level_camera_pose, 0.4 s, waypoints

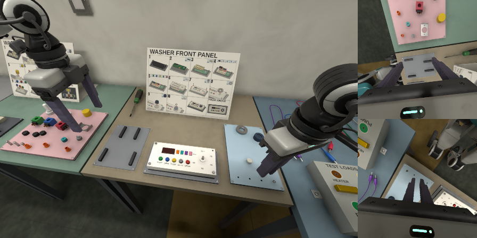R 241 372 175, 0 100 0, -96 0 -29, 16. L -289 303 323, 0 100 0, 14 0 99, 101. Base. Camera 451, 0 70 71, 100 0 0
R560593294500600500404500471016 L428576331500600500514500599101 B500500500

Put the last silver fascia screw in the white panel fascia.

R570596293500600500434501425016
